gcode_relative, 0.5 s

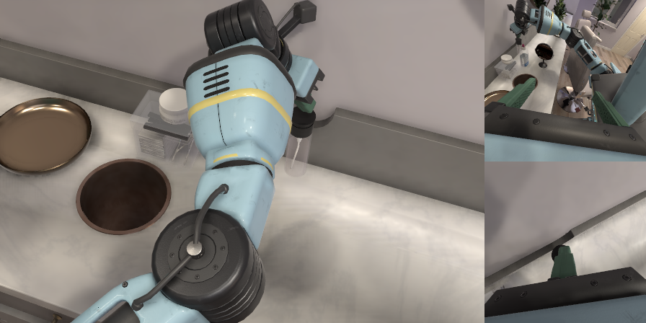R 709 -443 164, 39 -38 -84, -31 -91 27, 0. L 367 60 376, -4 -90 -44, -99 -1 10, 110. Camera 66 -558 808, 60 20 -77, 34 -94 2

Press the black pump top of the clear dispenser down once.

T1 G91 G1 X1.7 Y-1.4 Z-16.8
